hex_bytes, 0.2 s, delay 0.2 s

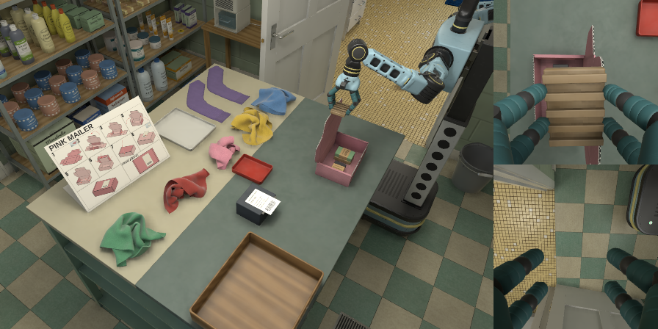R 1237 1161 2092, 0 100 0, -51 0 -86, 57, tips 18 -37 131, 19 36 131, -19 37 131, -19 -37 131. L 367 906 1156, -12 97 -21, -87 0 50, 50, tips 19 32 130, 19 -34 131, -19 -33 131, -19 33 131. Base. Camera 1233, 1 73 69, 100 -1 0

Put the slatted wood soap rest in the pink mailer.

8028077FB8008008007C58008008008008008008008008008008008008077FC807800800800AF78008008008008008008008008008008008007067F9800
